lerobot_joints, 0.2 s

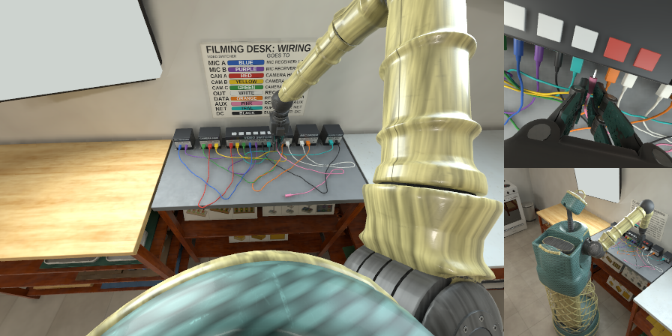R joints 132 30 3 101 -40 -34 35, 720 -426 67, 0 1 -100, -37 -93 0, 11. Torso joints 657. Base. Head -24 49. Camera 122 -32 703, 60 -27 -75, -40 -91 0
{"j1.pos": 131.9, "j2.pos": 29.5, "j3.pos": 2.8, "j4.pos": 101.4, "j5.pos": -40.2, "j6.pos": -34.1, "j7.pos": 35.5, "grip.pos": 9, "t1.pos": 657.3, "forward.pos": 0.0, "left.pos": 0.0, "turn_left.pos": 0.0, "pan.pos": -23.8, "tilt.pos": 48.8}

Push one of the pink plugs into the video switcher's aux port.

{"j1.pos": 130.2, "j2.pos": 29.3, "j3.pos": 2.8, "j4.pos": 100.9, "j5.pos": -40.5, "j6.pos": -32.4, "j7.pos": 35.3, "grip.pos": 0, "t1.pos": 657.4, "forward.pos": 0.1, "left.pos": 0.0, "turn_left.pos": 0.0, "pan.pos": -23.8, "tilt.pos": 48.8}
